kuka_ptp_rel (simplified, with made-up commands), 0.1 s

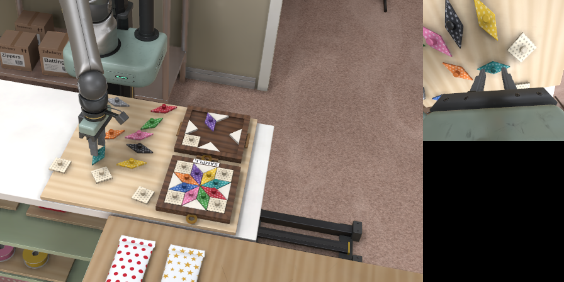R joints -2 35 21 103 -16 45 -50, 530 161 54, 0 0 -100, 99 -14 0, 36. Torso joints 524. Camera 1719 621 1265, -73 -8 -68, -17 98 7

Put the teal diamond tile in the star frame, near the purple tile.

PTP_REL {A1 -0.18, A2 0.45, A3 -0.17, A4 0.07, A5 -0.20, A6 -0.49, A7 0.20}
